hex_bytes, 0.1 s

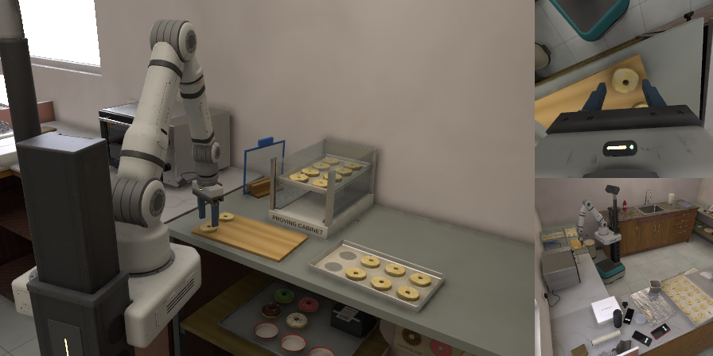R -176 668 1403, 1 100 -1, -62 1 78, 65. Base. Camera 719, 1 35 94, 100 -2 0

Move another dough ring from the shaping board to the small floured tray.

8037FD80580080080068A800800800
